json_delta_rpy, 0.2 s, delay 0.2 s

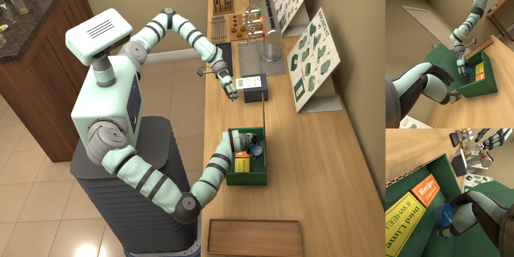R 513 -43 64, 38 -5 -92, 23 97 4, 50, tips 10 6 104, 18 70 105, 3 69 105. L 439 163 171, 21 -38 -90, -40 81 -43, 28, tips 13 -20 104, 18 -60 105, 3 -60 105. Base. Camera 490 -916 1116, -15 69 -71, 98 4 -18

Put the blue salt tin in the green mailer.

{"right": {"position": {"x": 1.2, "y": -0.1, "z": -12.9}, "grip": 0.45}, "left": {"grip": 0.35}}
